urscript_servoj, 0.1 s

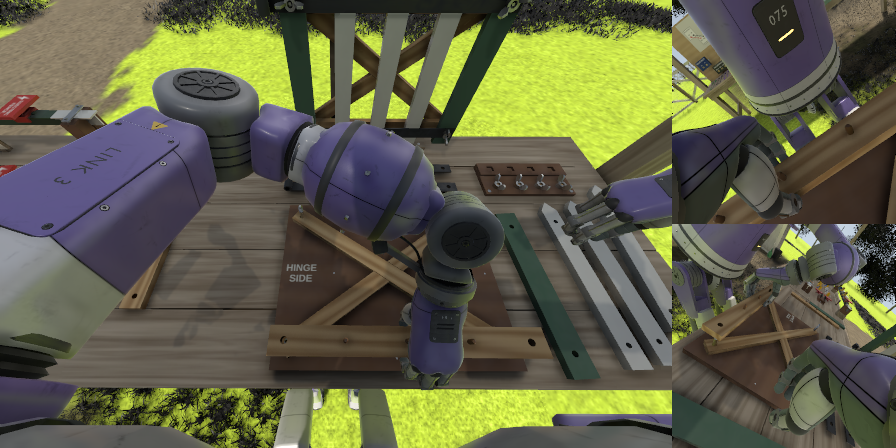R joints 113 98 -99 98 126 -83 -93, 312 -430 992, 0 0 -100, 3 100 0, 20, tips 15 29 125, 24 64 126, 6 64 126, -10 40 66. L joints 102 -5 -103 109 112 -69 -75, 153 -114 924, 1 0 -100, 100 -3 1, 40, tips 16 -19 124, 21 -74 125, 4 -74 125, -13 -74 121. Torso joints 463. Base. Head 0 60. Camera 138 0 1333, 50 0 -87, 0 -100 0
servoj([1.9767, 1.7148, -1.7203, 1.7166, 2.1961, -1.4481, -1.6236]) # right
rq_move(201) # right
set_thumb([0.015, 0.029, 0.125]) # right
set_index([0.024, 0.064, 0.126]) # right
set_middle([0.006, 0.064, 0.126]) # right
set_ring([-0.010, 0.040, 0.066]) # right
servoj([1.7795, -0.0949, -1.8060, 1.8969, 1.9524, -1.1985, -1.3033]) # left
rq_move(150) # left
set_thumb([0.016, -0.019, 0.124]) # left
set_index([0.021, -0.074, 0.125]) # left
set_middle([0.004, -0.074, 0.125]) # left
set_ring([-0.013, -0.074, 0.121]) # left
set_torso([0.463])
set_base([0.000, 0.000, 0.0000])
set_head([0.0016, 1.0517])

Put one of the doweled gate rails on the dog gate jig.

rq_move(200) # right
set_index([0.024, 0.065, 0.126]) # right
set_middle([0.006, 0.065, 0.126]) # right
servoj([1.7741, -0.0937, -1.8087, 1.8926, 1.9526, -1.1983, -1.3092]) # left
rq_move(190) # left
set_thumb([0.016, -0.044, 0.118]) # left
set_index([0.021, -0.061, 0.122]) # left
set_middle([0.004, -0.068, 0.123]) # left
set_ring([-0.013, -0.070, 0.121]) # left
set_head([0.0019, 1.0488])
